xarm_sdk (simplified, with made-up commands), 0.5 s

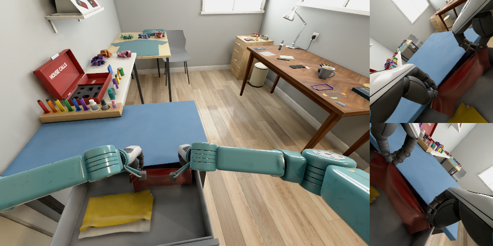R 469 -60 870, 0 -1 -100, 98 18 0, 0, tips 17 42 122, 22 56 125, 5 55 124. L 468 114 893, 0 0 -100, -98 18 0, 0, tips 17 -44 122, 22 -56 125, 4 -53 123. Base. Head -8 42. Camera 143 -12 1392, 73 -10 -67, -14 -99 0
right.set_servo_cartesian([468.7, -59.6, 869.6, -180.0, 0.5, 100.3])
right.set_gripper_position(0)
right.move_thumb(16.7, 42.0, 122.4)
right.move_index(22.0, 56.2, 124.8)
right.move_middle(4.6, 54.6, 123.7)
left.set_servo_cartesian([468.4, 113.6, 892.7, -180.0, -0.1, -100.3])
left.set_gripper_position(0)
left.move_thumb(16.7, -43.7, 122.4)
left.move_index(22.3, -55.9, 125.3)
left.move_middle(3.8, -53.1, 123.0)
base.move(0.0, 0.0, 0.0)
head.move(-8.0, 42.1)

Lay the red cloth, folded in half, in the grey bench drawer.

right.set_servo_cartesian([448.7, -59.8, 855.4, -180.0, 0.5, 100.3])
right.move_thumb(16.7, 54.7, 117.2)
right.move_index(20.7, 45.4, 120.5)
right.move_middle(4.0, 52.1, 122.3)
left.set_servo_cartesian([448.3, 114.1, 877.5, -180.0, -0.1, -100.3])
left.move_thumb(17.6, -57.4, 116.4)
left.move_index(20.6, -43.4, 120.1)
left.move_middle(3.9, -51.8, 122.3)
head.move(-8.2, 42.1)
